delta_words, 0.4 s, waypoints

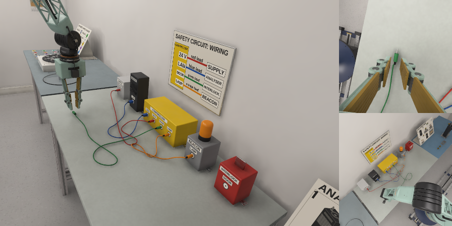R -449 563 1083, -1 100 2, 73 0 68, 27. Base. Camera 626, 5 46 89, 99 -11 0

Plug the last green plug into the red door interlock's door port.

R right 2 down 38 near 1 tipaway 1 cw 1 B500500500
